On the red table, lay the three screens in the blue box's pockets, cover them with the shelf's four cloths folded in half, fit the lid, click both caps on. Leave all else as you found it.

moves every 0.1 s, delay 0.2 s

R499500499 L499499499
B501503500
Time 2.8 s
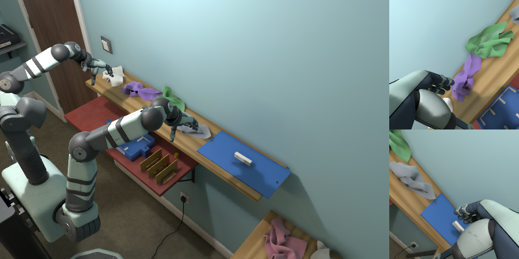C543 R492696452499600500569500573081t513490603i518589604m503590605r489590602e422670408 L398703544499600500432499427081t513510603i518411604m503411605r489410602e328674494

B504512500
B508524500
B511535500
R494498507 B514544500
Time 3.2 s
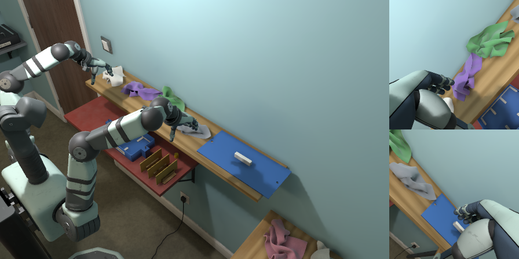C543 R491696454499600501569500573081t513490603i518589604m503590605r489590602e421670410 L398702546499600500432499427081t513510603i518411604m503411605r489410602e327674496

B516552500
B518557500
B518559500
B518557500
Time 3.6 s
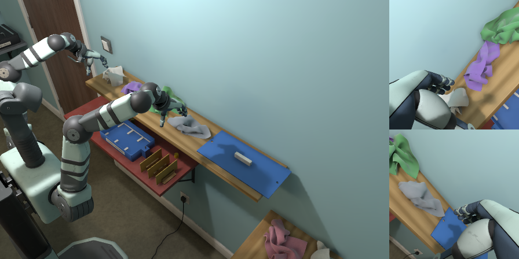C543 R480696474499600500568501573081t513490603i518589604m503590605r489590602e411670427 L386703567499600499432499427081t513510603i518411604m503411605r489410602e317675513

L500499497 B517554500
B515548500
B513540500
B510531500
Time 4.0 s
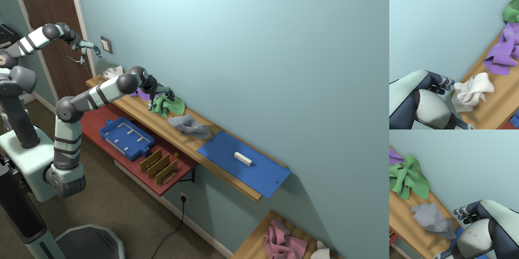C543 R467696497499600500569501573081t513490603i518589604m503590605r489590602e399670450 L373703589499600499432499427081t513510603i518411604m503411605r489410602e305674536

B506520500
B502508500
hold
hold
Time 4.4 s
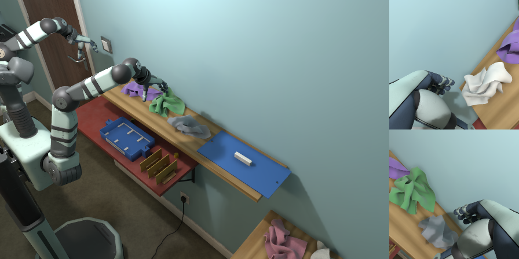C543 R461696508499600500569501573081t513490603i518589604m503590605r489590602e391670463 L367703601500600499432499427081t513510603i518411604m503411605r489410602e298674548

hold
hold
hold
hold
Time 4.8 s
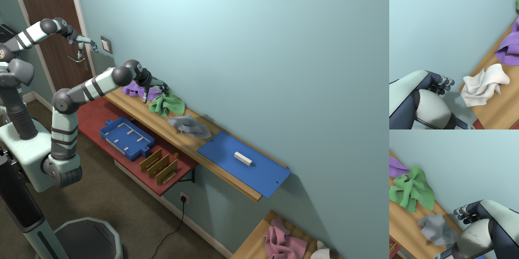C543 R462696506499600500569500573081t513490603i518589604m503590605r489590602e391670463 L368702598499600500432499427081t513510603i518411604m503411605r489410602e297674549

hold
hold
Rt500502501i500498501m500498500r500498500 L500499497
R499501499500499500500t500505501i500495501m500495500r500495500 L500500498500501499500
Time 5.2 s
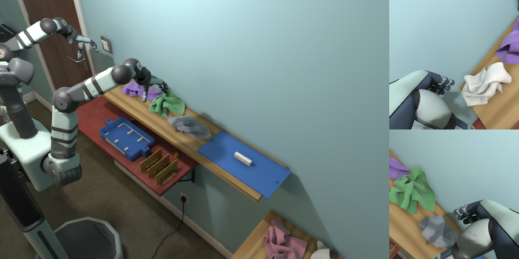C543 R461696507499600500569501573081t513490603i518589604m503590605r489590602e391670463 L368703600499600499432499427081t513510603i518411604m503411605r489410602e297674549

R497503500500496499500t500508501i500492501m500492500r500492500e496499499 L500502496500503498500
R494505500500494498500t500510500i500491500m500490500r500490500e492498499 L499503494500505497500
R491507499500491497500t500510500i500490500m500489500r500489500 L499503490500508495500
R489509499500489496500t500511500i500490500m500489500r500489500 L500504486500511493500
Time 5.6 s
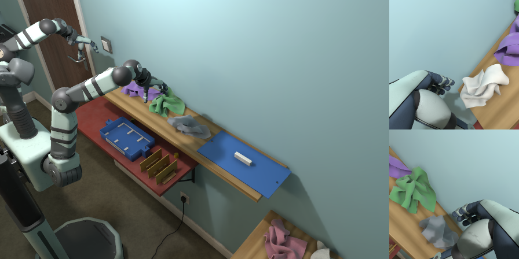C543 R461697507500600500566500575074t513496605i518582606m503583605r490583602e390670463 L368703598501600499429500429081t513510603i518411604m503411605r489410602e296675550

R489511500501487495500t500511500i500489500m500489500r500489500 L501506484501513492500e476516517
R489513500501485495500t500512500i500489500m500489500r500489500e489499499 L502507484501514492500e478521521
R488514500500485495500t500507500i500493500r500493500e491498497 L502507484500514492500e481524523
R489513499500485496500t500508499m500498499r500495500e492498497 L502507483500514492500e483525522
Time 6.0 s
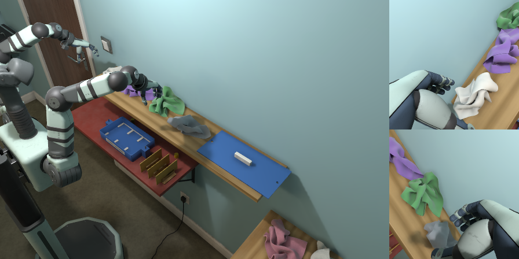C543 R457701508507600501551495586047t513509604i518569605m503570605r490569602e385670465 L369706593511599499419509442081t513510603i518411604m503411605r489410602e286680555

R489513499500485496500t500499500m500499500r500499500e494498496 L502507483500514492500e485525521
R488513498500485495500t500501500i500496500m500496500r500497500 L502507483500514492500e487526519
R488514498500485495500t500502500i500497499m500499500 L502507483500514491500e489527518
R489513499500485495500t501516497i500490498m500496499 L502507484500514491500e490526516
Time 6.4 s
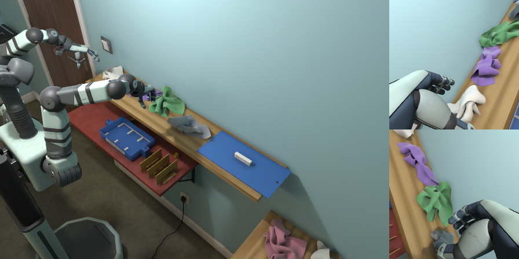C543 R452707508513599504530493595036t513515604i518564605m503565605r490564602e381669463 L371709586523597496410519461081t513510603i518411604m503411605r489410602e278690564

R489512499500485495500t500501500i500499500m500499500 L502507484500514492500e491523512
R489513499500485496500t500501500i500500501 L503507483500514492500
R489514498501485496500t499494502i500504501m500499501 L503507483500514492500
R489514498501485496500 L502506483501514492500
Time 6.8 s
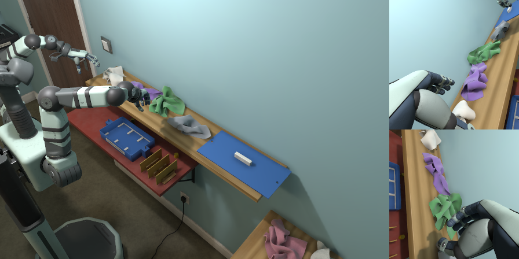C543 R447713508520598508506491599025t513522603i518558605m503561605r490561602e379669463 L372713579534594490407531481081t513510603i518411604m503411605r489410602e273701570

R489513499500485495500t500498500 L502507483500514492500
R489513499500485495500 L503507484500514491500
R489513499500485495500e503499498 L503507484500514491500
R489514499500485496500e503498496 L503508484500514492500
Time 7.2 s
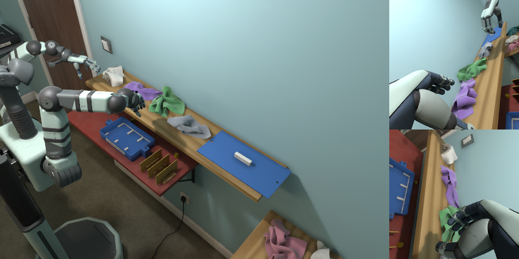C543 R443719508524596513483491598030t512518605i518561605m503560606r490561602e379669464 L374716572542589483410543500081t513510603i518411604m503411605r489410602e269710573

R489513498500485496500e504499498 L503507483500514492500
R489513498500485495500e504500499 L503507483500514492500
R489514498500485495500e504500498 L503508484501514492500
R490513498500485496500e505499497 L503508484501514492500
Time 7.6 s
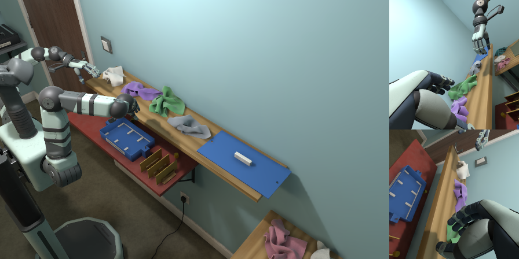C543 R438725509527594520460493591030t512518604i518561605m503560606r490561602e380669463 L376719565549583473418554519081t513510603i518411604m503411605r489410602e267716575

R490513499500485496500e506499498 L503507484500513492500
R489513499500485495500e505500498 L503507484500513492500
R490512498500486495500e504500498 L503507485500513492500
R491511498501488496500e505500498 L503507486500512493500
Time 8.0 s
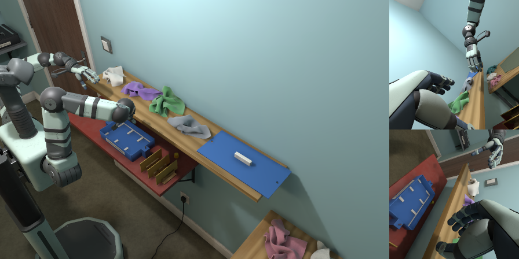C543 R433731509529592526440496580030t513518604i518561605m503560606r490561602e382669462 L377722558552577464431563535081t513510603i518411604m503411605r489410602e268720577

R493509499501491497500e505500499 L503505488500510494500
R495506498500493498500e504500499 L502503491500507496500
R497503498500496499500 L501501494500504498500
R498501498500498500500
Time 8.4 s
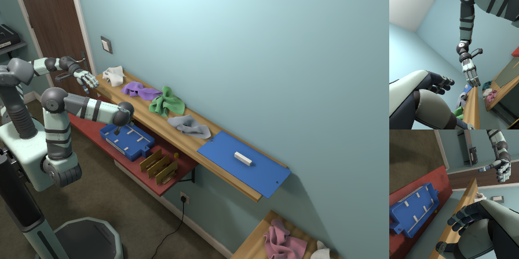C543 R430736509529590532427499568030t513518604i518561605m503560606r490561602e383669461 L379725553553572455445569546081t513510603i518411604m503411605r489410602e271722579

L500500498
hold
hold
hold
hold
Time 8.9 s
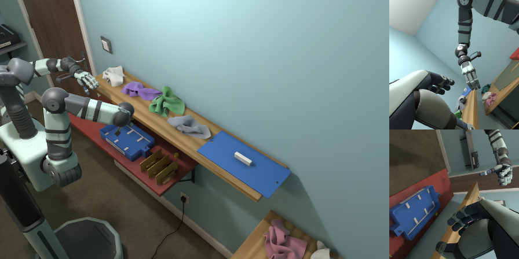C543 R429736509528590533425500566030t513518604i518561605m503560606r490561602e384668460 L379725552552572454446570547081t513510603i518411604m503411605r489410602e272722580

hold
R500499497 L499499497
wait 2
L500499498
hold
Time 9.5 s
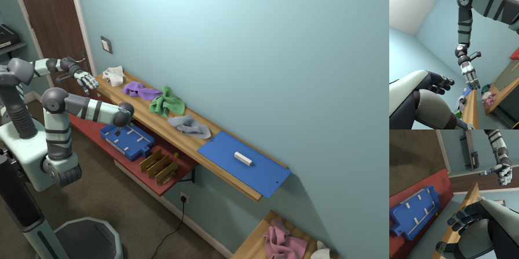C543 R429736509528590533425500566030t513518604i518561605m503560606r490561602e384668460 L379725552552572454446570547081t513510603i518411604m503411605r489410602e272722580

hold
R500502499 L500501498
R500507498e500507501 L500506498e501505500
R499512498e500513501 L500511499e501511500
R499515499e500518500 L500515499e502516500
R500519499e501520501 L500520499e501520500
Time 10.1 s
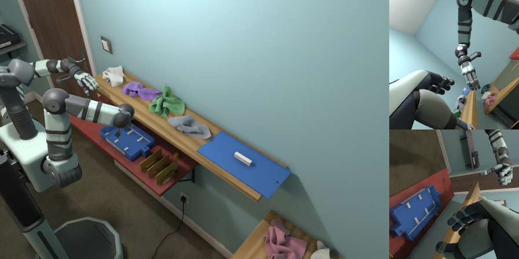C543 R429739509529590533425500566030t513518604i518561605m503560606r490561602e384669461 L379727552552572454446570547081t513510603i518411604m503411605r489410602e272723580

R500523498e502521502 L500523498e501521501
R500525498e502521502 L500524498e501521501
R500523498e502521502 L500523498e501521500
R500521498e501521501 L499521499e501521500
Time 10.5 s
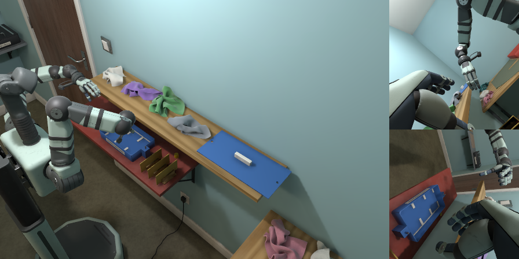C543 R429748509528590533425500566030t513518604i518561605m503560606r490561602e384678461 L379737552552572454446570547081t513510603i518411604m503411605r489410602e272732580

R500520499e501521500 L499519499e501521500
R500520499e501521500 L500519499e501520500
R500520498e501521501 L500520498e502520501
R500520498e500521501 L500519498e501520501
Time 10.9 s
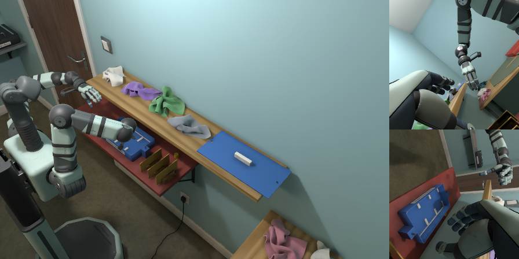C543 R429758509528590533425500566030t513518604i518561605m503560606r490561602e384687461 L379746552552572454446570547081t513510603i518411604m503411605r489410602e272741580

R500520499e501521501 L500520498e501520500
R500521499e501521501 L500521499e501521501
R500520499e501520500 L500519499e501520501
R500519498e500520500 L500518499e501520500
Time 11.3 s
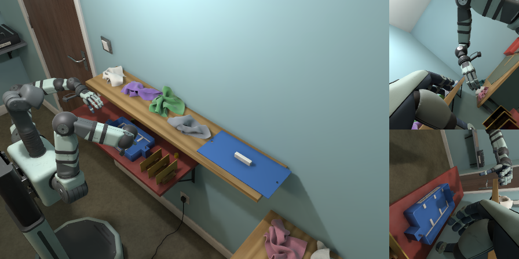C543 R429767509528590533425500566030t513518604i518561605m503560606r490561602e384696461 L379755552552572454446570547081t513510603i518411604m503411605r489410602e272750580

R500519498e500520500 L500519498e501520500
R500520498e500521501 L500521498e501520500
R500520499e501521501 L500521498e501521500
R500520499e501521500 L500519499e501520500
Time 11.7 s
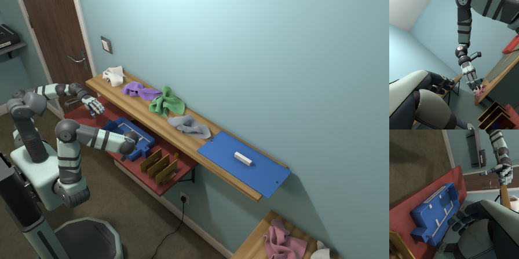C543 R429776509529590533425500566030t513518604i518561605m503560606r490561602e384705461 L379764552552572454446570547081t513510603i518411604m503411605r489410602e272759580

R500521499e501521500 L499520499e501521500
R499521498e500521501 L499520498e501521500
R499520498e500521501 L500520498e501521501
R500520499e501521501 L500520499e501520501
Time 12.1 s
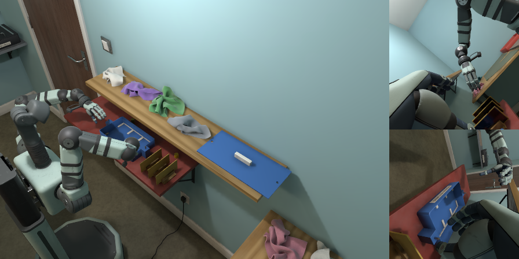C543 R429785509528590533425500566030t513518604i518561605m503560606r490561602e384714461 L379774552552572454446570547081t513510603i518411604m503411605r489410602e272768580

R501519499e501520500 L500519499e501520500
R500518499e500520499 L500518499e501520500
R500514499e499520498 L500514499e502518500
R500510499e500515499 L500510498e502514500
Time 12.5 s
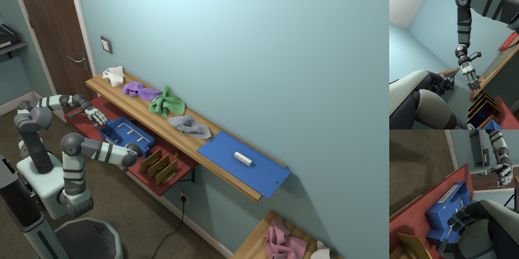C543 R429794509529590533425500566030t513518604i518561605m503560606r490561602e384724461 L379782552552572454446570547081t513510603i518411604m503411605r489410602e272777580

R500505498e500507500 L500505498
Re500502500
hold
hold
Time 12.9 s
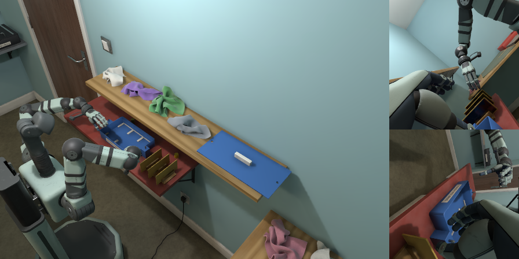C543 R429797509529590533425500566030t513518604i518561605m503560606r490561602e384730460 L379786552552572454446570547081t513510603i518411604m503411605r489410602e272783580

hold
R500501499
R500502500
R502504501
R505508503e508500501
R508513506e513500499
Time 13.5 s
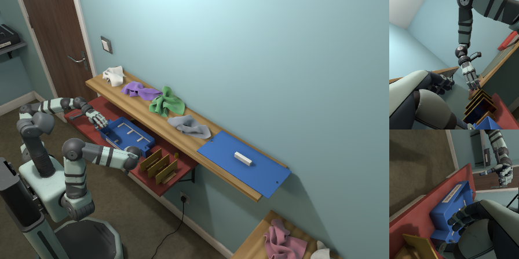C543 R429798509528590533425500566030t513518604i518561605m503560606r490561602e384730461 L379786552552572454446570547081t513510603i518411604m503411605r489410602e272783580

R510517507e516502498
R510519508500500499500e517503500
R510519508e517504505
R508518507
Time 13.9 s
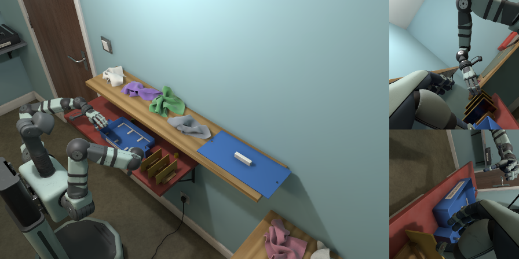C543 R432803512528590533425500566030t513518604i518561605m503560606r490561602e389730460 L379786552552572454446570547081t513510603i518411604m503411605r489410602e272783580

R506516505
R505514504
R504512503
R502508502
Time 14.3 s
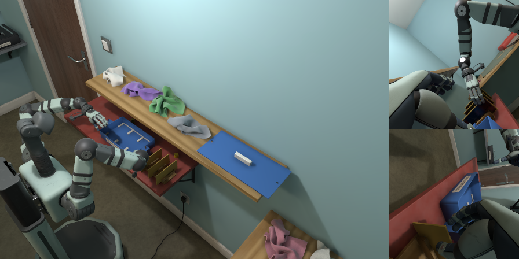C543 R436811515529590532425500566030t513518604i518561605m503560606r490561602e395732463 L379786552552572454446570547081t513510603i518411604m503411605r489410602e272783580

R501506501
hold
R500501499
hold
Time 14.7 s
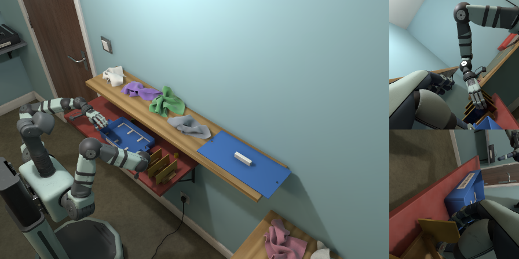C543 R437816517529590532425500566030t513518604i518561605m503560606r490561602e398734466 L379786552552572454446570547081t513510603i518411604m503411605r489410602e272783580

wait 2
R500499499t500503500i500496500m500496500r500496500
Rt500504500i500495500m500494500r500495500
Ri500495500r500495500
R500499499t500504501i500495500m500494500r500495500
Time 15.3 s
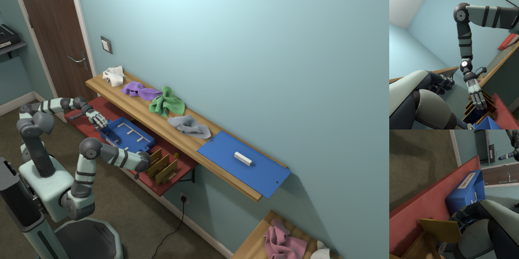C543 R437816517529590532425500566029t513518604i518560605m503560606r490561602e398734466 L379786552552572454446570547081t513510603i518411604m503411605r489410602e272783580

Ri500495500m500494500r500495500
Rt500504500i500495500m500494500r500495500
Rt500506500i500495500m500494500r500495500
Rt500506500i500495500m500494500r500495500
